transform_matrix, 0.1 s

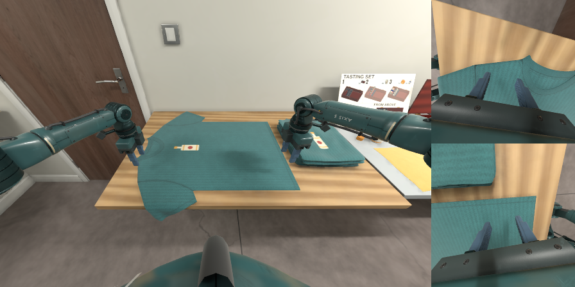R 558 -288 97, -1 -1 -100, -99 -16 1, 52. L 569 321 67, 0 0 -100, 100 1 0, 54. Base. Head 0 40. Camera 114 0 525, 77 0 -64, 0 -100 0
right matrix: 0.165 -0.986 -0.013 0.558 -0.986 -0.165 -0.007 -0.288 0.004 0.014 -1.000 0.097; gripper: 0.052
left matrix: -0.011 1.000 -0.004 0.569 1.000 0.011 -0.002 0.321 -0.002 -0.004 -1.000 0.067; gripper: 0.054
base: 0.000 0.000 0.000
head: 0.002 0.699

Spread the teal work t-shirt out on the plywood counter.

right matrix: 0.052 -0.999 -0.014 0.565 -0.999 -0.052 -0.005 -0.302 0.004 0.014 -1.000 0.058
left matrix: -0.011 1.000 -0.003 0.569 1.000 0.011 -0.002 0.321 -0.002 -0.003 -1.000 0.055; gripper: 0.050
